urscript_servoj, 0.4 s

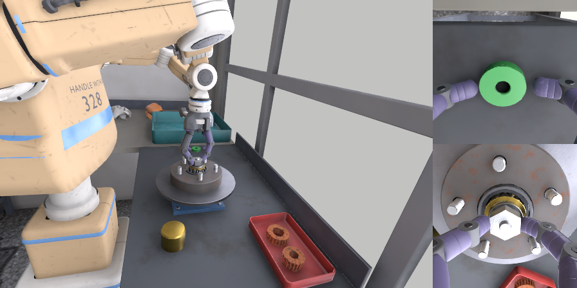R joints 110 -11 -104 85 -74 19 159, 344 -1 136, 0 0 -100, 88 47 0, 27, tips 0 -22 145, 0 22 147. L joints 97 41 -124 91 -59 4 -37, 405 351 0, 0 0 -100, 100 6 0, 49, tips 0 33 131, 0 -33 131. Torso joints 487. Base. Camera 238 -574 427, 25 89 -38, 97 -24 8
servoj([1.9150, -0.1858, -1.8194, 1.4916, -1.2867, 0.3365, 2.7714]) # right
rq_move(201) # right
set_thumb([0.000, -0.022, 0.145]) # right
set_index([0.000, 0.022, 0.147]) # right
servoj([1.6913, 0.7140, -2.1702, 1.5822, -1.0337, 0.0651, -0.6438]) # left
rq_move(155) # left
set_thumb([0.000, 0.033, 0.131]) # left
set_index([0.000, -0.033, 0.131]) # left
set_torso([0.487])
set_base([0.000, 0.000, 0.0000])

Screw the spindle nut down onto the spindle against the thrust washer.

servoj([1.9960, -0.2033, -1.9332, 1.5270, -1.1365, 0.4091, 2.0888]) # right
rq_move(167) # right
set_thumb([0.000, -0.030, 0.145]) # right
set_index([0.000, 0.030, 0.147]) # right
servoj([1.6850, 0.7155, -2.1716, 1.5831, -1.0261, 0.0570, -0.6443]) # left
rq_move(151) # left
set_index([0.000, -0.034, 0.133]) # left
set_base([0.000, 0.000, 0.0001])
